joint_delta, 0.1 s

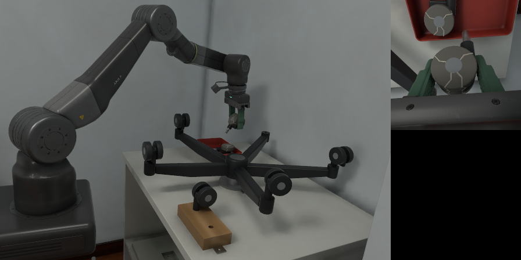R joints -27 57 45 -2 73 24, 715 251 125, 9 0 -100, -6 100 0, 51. Torso joints 410. Base. Camera 129 -817 451, 35 89 -29, 94 -35 7

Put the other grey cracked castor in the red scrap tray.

R484540450550613511490 B500500500
